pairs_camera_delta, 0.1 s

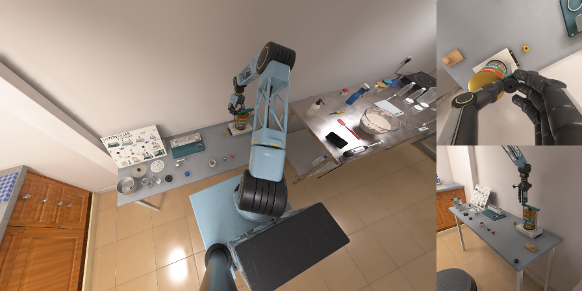R 152 -301 1256, -1 52 86, -97 -21 12, 26, tips 0 -23 175, 30 17 176, 0 26 179, -30 17 176. Camera 1201, 0 -52 -85

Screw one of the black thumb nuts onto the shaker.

position x=-1 y=+1 z=+0 rotation rx=-0.5 ry=+13.4 rz=+21.7 grip=-15 thumb thumb_x=+0 thumb_y=+9 thumb_z=-3 index index_x=+0 index_y=+0 index_z=+0 middle middle_x=+0 middle_y=-11 middle_z=-3 ring ring_x=+0 ring_y=+0 ring_z=+0
